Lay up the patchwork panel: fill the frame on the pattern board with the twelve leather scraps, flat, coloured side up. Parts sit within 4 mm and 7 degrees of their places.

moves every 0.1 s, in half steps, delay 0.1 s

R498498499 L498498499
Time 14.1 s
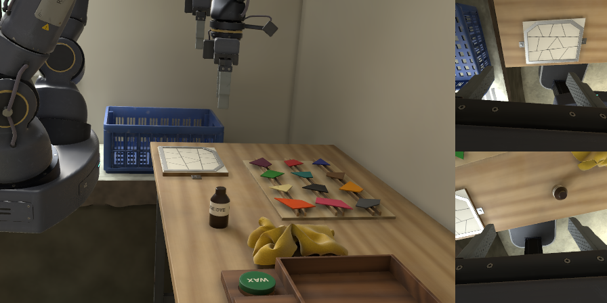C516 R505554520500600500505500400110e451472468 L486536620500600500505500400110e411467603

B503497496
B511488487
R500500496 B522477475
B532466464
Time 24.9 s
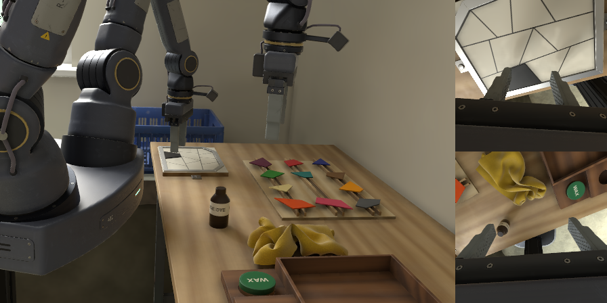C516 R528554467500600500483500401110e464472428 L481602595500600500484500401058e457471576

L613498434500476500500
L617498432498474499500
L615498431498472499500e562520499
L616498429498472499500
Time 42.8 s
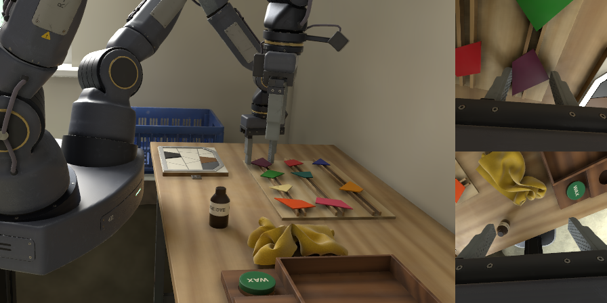C516 R528554467500600500483500401110e464472428 L533608595500600500407500464057e480490590

L473466490500490500500
L450474482500480500500
L420484473500466500500
L399492465500458500500
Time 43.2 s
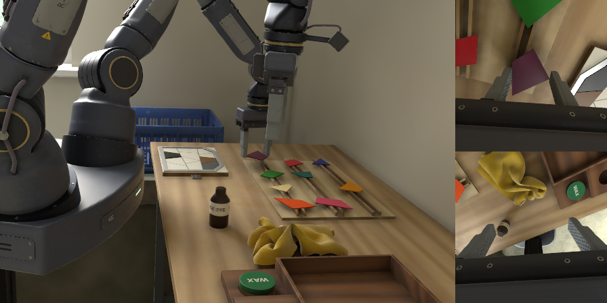C516 R528554467500600500483500401110e464472428 L523602592500600500413500451057e473483586

L389496463500454500500
L387498462500454500500
L385498461500452500500
L387500462499454502500
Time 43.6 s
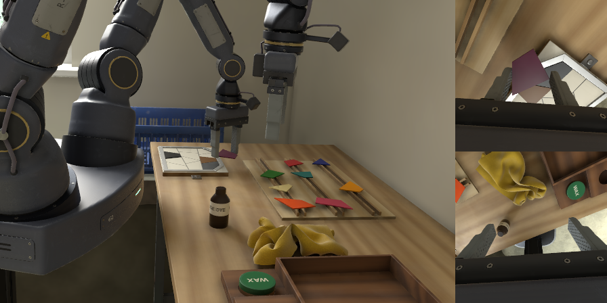C516 R528554467500600500483500401110e464472428 L503602585501600500431501428057e463474578

L389506463499454502500
L398514466499458502500
L423524472500468500500
L451528483500482500500
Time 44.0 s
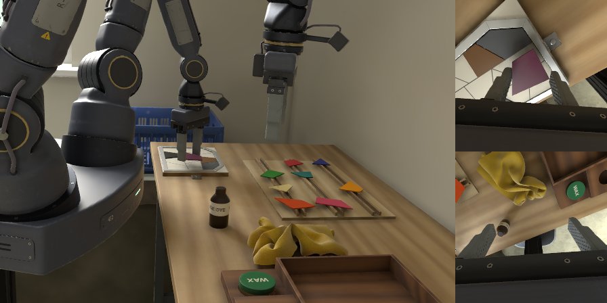C516 R528554467500600500483500401110e464472428 L481604578500600500457500410057e458471575

L475524491499492502500
L490512496
hold
L498500499
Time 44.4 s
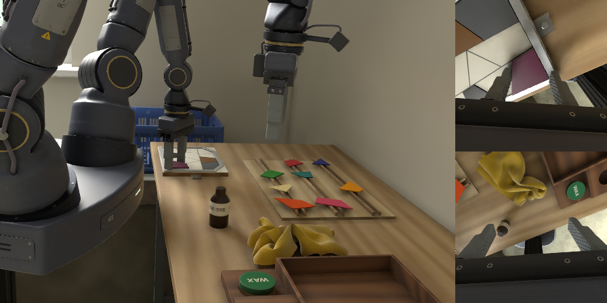C516 R528554467500600500483500401110e464472428 L477608576500600500462500408057e461473577

hold
hold
L498498499501500498505
hold
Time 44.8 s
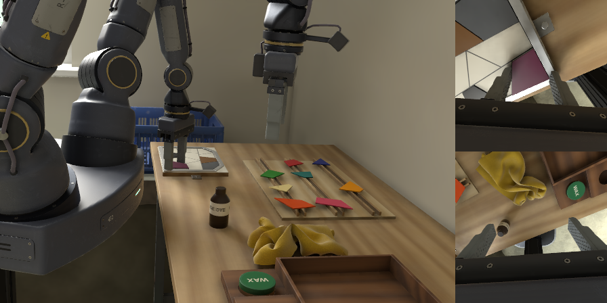C516 R528554467500600500483500401110e464472428 L477608576500600500462500408057e462473577

L498498499
hold
hold
hold
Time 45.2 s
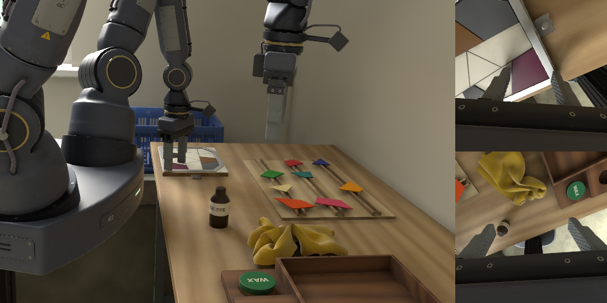C516 R528554467500600500483500401110e464472428 L477608576500600500462500408062e462473576

L498484499
L504470500
L525466506500506500500
L551474513500514500500
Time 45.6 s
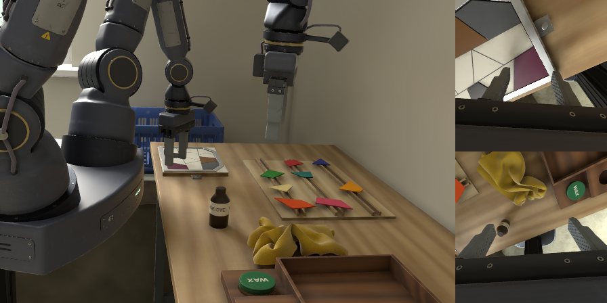C516 R528554467500600500483500401110e464472428 L481603577500600500459500409062e456470574

L583486522500522500500
L607494530500528500500
L616498531500530500500
L622498532500532500500
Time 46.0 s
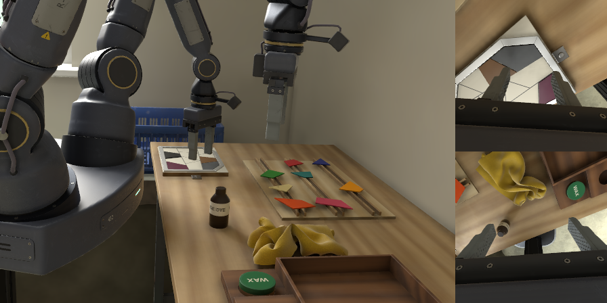C516 R528554467500600500483500401110e464472428 L503602584500600500442500419062e463474578

L621498534500532500500e553540536
L619498533501532498500
L619498533501530498500
L620498531501530498500
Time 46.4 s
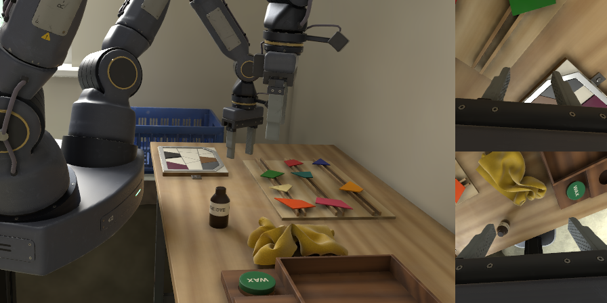C516 R528554467500600500483500401110e464472428 L528602591499600500425499434062e475483585

L621498534501532498500
L619498533501532498500
L622498532501532498500
L622498532501530498500
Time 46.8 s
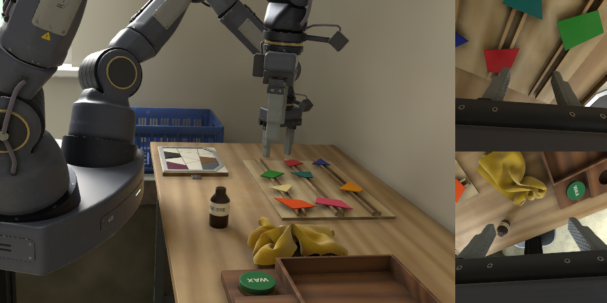C516 R528554467500600500483500401110e464472428 L550602597499600500413499450062e489496589

L615500532501530498500
L605504529501528498500
L578508523501520498500
L548510514501512498500
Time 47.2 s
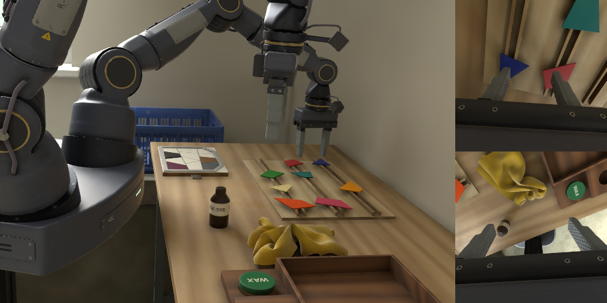C516 R528554467500600500483500401110e464472428 L572603603499600499405499468062e502512589

L522506507
hold
hold
hold
